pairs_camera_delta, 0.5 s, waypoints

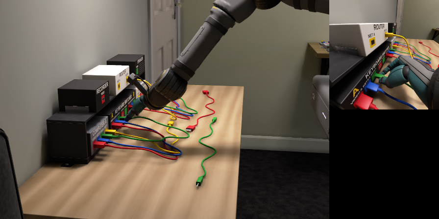R -104 22 1252, -70 64 32, 19 -27 94, 0, tips 9 34 103, 13 49 106, 6 38 53. Base. Camera 1165, -1 -96 -28

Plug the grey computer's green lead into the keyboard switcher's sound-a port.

position x=-3 y=+0 z=-1 rotation rx=+0.0 ry=-0.7 rz=+0.1 thumb thumb_x=+0 thumb_y=-3 thumb_z=+0 index index_x=+0 index_y=+1 index_z=+0 middle middle_x=+0 middle_y=+0 middle_z=+0
